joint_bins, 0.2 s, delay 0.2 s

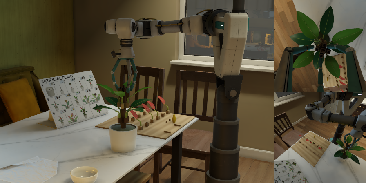R joints 81 40 -80 103 -96 94 -37, 473 -89 297, 1 3 -100, 16 -99 -3, 53, tips 0 -32 199, 30 17 199, -28 18 200. Torso joints 463. Base. Camera 656 1736 698, -13 -97 -22, -99 13 1

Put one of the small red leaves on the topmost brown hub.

131 128 130 128 132 132 128 81 128 128 128 128 128 128 128 127 128 128 128 128 128
